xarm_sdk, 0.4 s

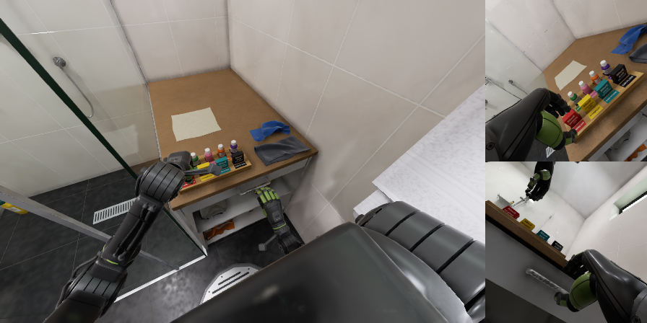R 378 -251 749, 97 1 -26, 26 0 97, 41, tips 15 19 125, 21 75 125, 4 75 125, -12 76 121, -27 78 109. L 451 -9 970, 20 -3 -98, -96 19 -20, 36, tips 15 -21 124, 21 -72 125, 4 -72 125, -12 -73 122, -27 -75 109. Base. Head -25 50. Camera 91 -34 1409, 58 -27 -77, -42 -91 0
right.set_servo_cartesian([378.2, -250.7, 749.1, 105.2, -0.1, 90.4])
right.set_gripper_position(365)
right.move_thumb(15.1, 18.8, 124.7)
right.move_index(21.0, 74.7, 125.4)
right.move_middle(3.8, 75.3, 125.4)
right.move_ring(-12.3, 75.6, 121.4)
right.move_little(-27.4, 77.5, 109.0)
left.set_servo_cartesian([450.6, -8.7, 969.9, -168.2, 0.4, -101.4])
left.set_gripper_position(318)
left.move_thumb(15.3, -21.2, 124.2)
left.move_index(21.0, -72.0, 125.3)
left.move_middle(4.1, -72.2, 125.1)
left.move_ring(-12.4, -73.1, 121.7)
left.move_little(-27.4, -75.4, 109.1)
base.move(0.0, 0.0, 0.0)
head.move(-25.0, 50.0)

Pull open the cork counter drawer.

right.set_servo_cartesian([388.5, -249.9, 745.0, 105.3, -0.2, 90.4])
right.set_gripper_position(367)
right.move_thumb(15.2, 18.5, 124.7)
right.move_ring(-12.3, 76.1, 121.3)
right.move_little(-27.4, 77.7, 109.0)
left.set_servo_cartesian([450.5, -8.7, 969.9, -168.2, 0.4, -101.4])
left.set_gripper_position(321)
left.move_thumb(15.4, -20.9, 124.2)
left.move_index(20.9, -72.7, 125.4)
left.move_middle(4.1, -72.4, 125.2)
left.move_ring(-12.5, -73.9, 121.7)
left.move_little(-27.3, -75.2, 109.1)
base.move(0.1, 0.1, 0.0)
head.move(-25.2, 49.9)
